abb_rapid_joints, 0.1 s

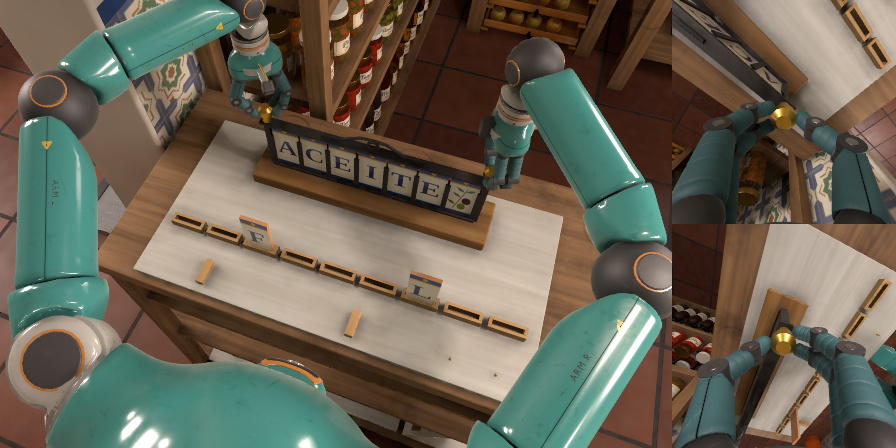R joints 114 52 -71 67 97 -99 -163, 611 -177 200, 0 0 -100, -91 -42 0, 22, tips 0 -23 146, 12 17 147, -12 17 147. L joints 122 61 -92 69 -71 90 163, 609 249 201, 0 0 -100, -64 77 0, 21, tips 0 21 146, 12 -18 148, -12 -17 148. Torso joints 418. Base. Camera 27 -136 941, 46 20 -86, 36 -93 -2
T_ROB_R: MoveAbsJ [113.9,51.6,-71.4,67.2,96.7,-98.9,-163.1], vmax, fine, tool0;
T_ROB_R: g_MoveTo 22.5;
T_ROB_R: Set_thumb [0.0,-22.6,145.8];
T_ROB_R: Set_index [11.5,17.1,146.6];
T_ROB_R: Set_middle [-11.5,16.9,146.9];
T_ROB_L: MoveAbsJ [122.4,61.0,-91.5,68.8,-71.1,90.1,162.6], vmax, fine, tool0;
T_ROB_L: g_MoveTo 21.1;
T_ROB_L: Set_thumb [0.0,20.9,146.3];
T_ROB_L: Set_index [11.5,-17.8,147.7];
T_ROB_L: Set_middle [-11.5,-16.8,147.6];
Set_torso [418.2];
Set_base [0.0,0.0,0.0];

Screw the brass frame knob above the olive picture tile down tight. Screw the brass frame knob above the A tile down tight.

T_ROB_R: MoveAbsJ [113.8,51.5,-71.3,67.2,96.6,-99.0,-150.9], vmax, fine, tool0;
T_ROB_R: g_MoveTo 4.9;
T_ROB_R: Set_thumb [0.0,-4.3,139.3];
T_ROB_R: Set_index [11.5,8.7,143.1];
T_ROB_R: Set_middle [-11.5,7.6,142.9];
T_ROB_L: MoveAbsJ [121.7,61.2,-90.2,69.2,-71.9,90.6,150.6], vmax, fine, tool0;
T_ROB_L: g_MoveTo 3.9;
T_ROB_L: Set_thumb [0.0,1.7,137.7];
T_ROB_L: Set_index [11.5,-3.9,141.2];
T_ROB_L: Set_middle [-11.5,-3.4,141.0];
Set_base [-0.2,-0.1,0.0];
